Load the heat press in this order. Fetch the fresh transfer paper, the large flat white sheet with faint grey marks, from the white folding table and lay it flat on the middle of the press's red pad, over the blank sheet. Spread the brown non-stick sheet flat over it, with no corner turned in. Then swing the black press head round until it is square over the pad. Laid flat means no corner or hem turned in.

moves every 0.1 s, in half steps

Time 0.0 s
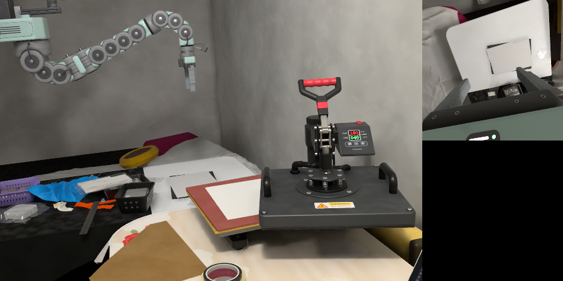C514 R471563756500600500520500402110e417494753

hold
B505500500
B518500500
B534500500
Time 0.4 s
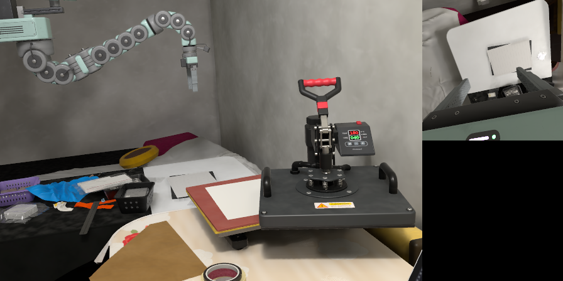C514 R476563757500600500520500402110e420494754

B545500500
B546500500
B539500500
B521500500
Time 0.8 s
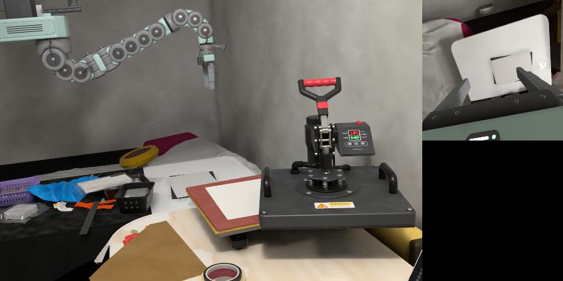C514 R494562761500600500520500402110e438494758

hold
hold
hold
hold
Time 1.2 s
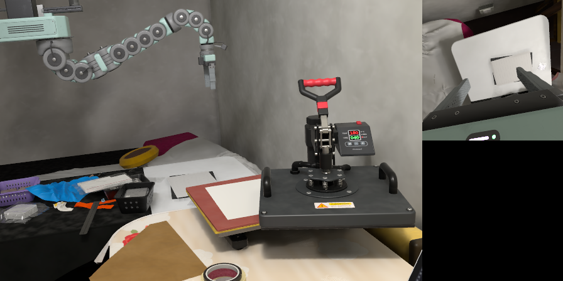C514 R494562761500600500520500402110e440493758

hold
R500514500500492500460e501524511
R499530502500484500460e500544521
R494550500500474500460e499550526
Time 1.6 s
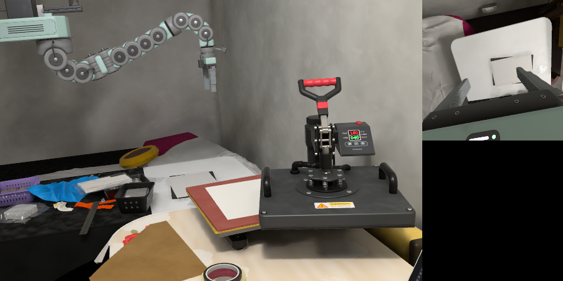C514 R493567761500600500528500404110e440498760

R495558496500468500500e493548523
R494566498500464500500e493544520
R496568499498464499460e490546521
R497564500498464499460e491532516
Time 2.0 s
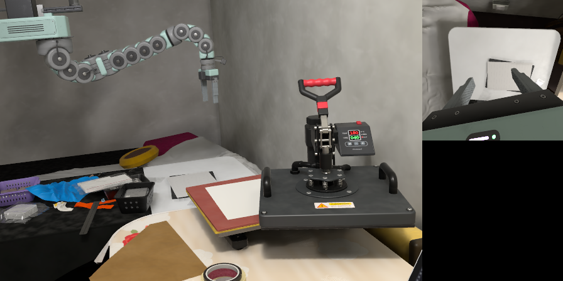C514 R492581760500600501552501415082e438507764

R494566500498464499463e494538513
R498564499498464499500e495556512
R496570499498464499500e495564509
R494570500500462500500
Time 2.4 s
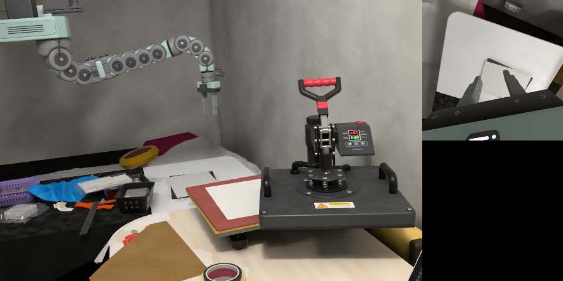C514 R491595760499600500573500432050e437517766

R494566500501464498500
R496564499500464497500
R490568499500464500500
R486570498500464500500
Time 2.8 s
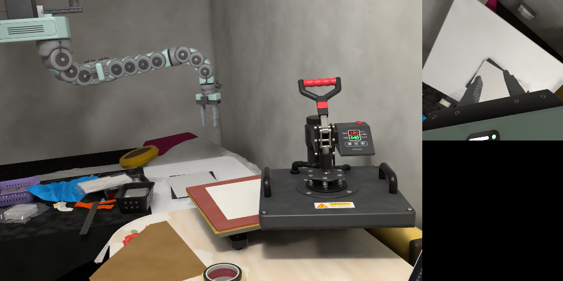C514 R490608760499600500587501451050e436526766

R484568497500464500500
R477566499500464497500
R471564496500462497500
R460566497500464500500
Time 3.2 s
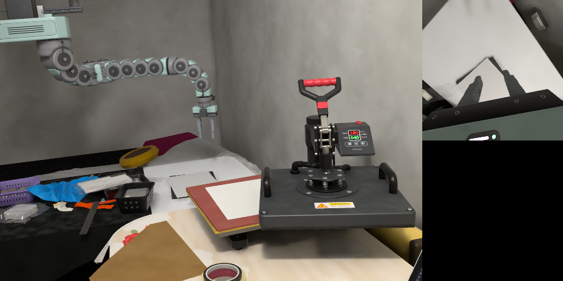C514 R484624759500600500598501479050e433533768

R453566493500464500500
R454566495500464497500
R453568499500462500500
R461564496500464500500
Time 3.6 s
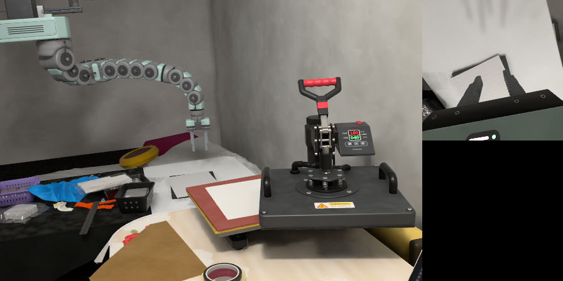C514 R475637759500600500600500503050e427537768

R467562495498466499500
R473552495498472499500
R479538500500478500500
R493518499
